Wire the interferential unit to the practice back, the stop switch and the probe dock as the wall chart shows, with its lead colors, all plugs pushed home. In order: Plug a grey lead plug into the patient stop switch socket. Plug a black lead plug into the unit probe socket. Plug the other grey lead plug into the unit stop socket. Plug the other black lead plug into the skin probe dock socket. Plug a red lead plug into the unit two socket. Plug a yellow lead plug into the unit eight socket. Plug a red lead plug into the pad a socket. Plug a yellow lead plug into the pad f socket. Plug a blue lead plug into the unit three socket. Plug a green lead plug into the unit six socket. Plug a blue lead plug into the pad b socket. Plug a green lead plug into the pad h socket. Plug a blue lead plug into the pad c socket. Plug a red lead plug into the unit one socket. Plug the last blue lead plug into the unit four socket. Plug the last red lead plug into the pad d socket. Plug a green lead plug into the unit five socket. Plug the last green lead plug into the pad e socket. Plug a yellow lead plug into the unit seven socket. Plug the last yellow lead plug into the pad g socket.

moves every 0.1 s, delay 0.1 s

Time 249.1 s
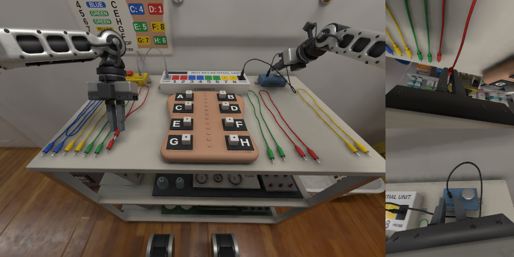C546 R591563403485571569598500521020e599522293 L448570319500583445600500499011e404514293 E500546

R510483464483502497500 L514467527518500500500
R511485462482502497500 L515470530518500500500
R512487459482502497500 L516472533517500500500
R512489457483502497500 L518475536517500500500
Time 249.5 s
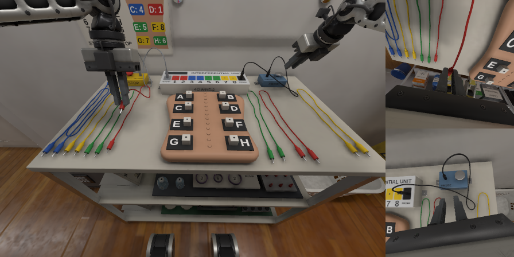C546 R595556388491587549599500517020e602512289 L453555331499595469600500499011e408504292 E500546

R513492455483503497500 L520478538518500500500
R513493454482503498500 L521481539518500500500
R513495453482502498500 L521484540518500500500
R513498453482502498500 L521487542518500500500
